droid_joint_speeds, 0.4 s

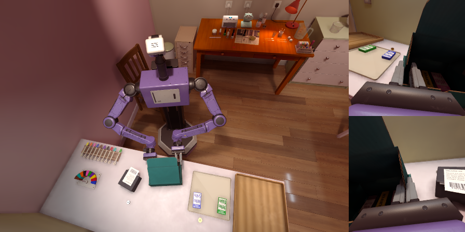R joints 52 46 85 108 -61 80 87, 575 -151 886, 99 2 -13, 2 -100 0, 6. L joints 48 31 86 107 -67 98 71, 537 59 894, 99 2 -13, 2 -100 -1, 20. Torso joints 775. Base. Camera 830 133 2028, -52 -7 -85, 2 100 -10

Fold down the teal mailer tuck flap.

[0.00, 0.00, 0.00, 0.00, 0.00, 0.00, 0.00, 0.93, 0.29, 0.53, 0.02, 0.58, 0.74, -0.40, -0.47, 0.79, 0.000, 0.000, 0.000, 0.000]
